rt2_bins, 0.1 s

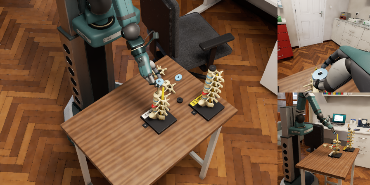R 529 -60 1027, 44 38 -81, 65 -76 0, 21, tips 15 21 124, 15 70 126, 7 43 68. Base. Camera 1212 -777 2183, -47 42 -78, 66 75 0

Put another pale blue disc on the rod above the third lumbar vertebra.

0 128 128 120 128 128 128 239 128 128 128 128 128 128 128 128 128 128 128 128
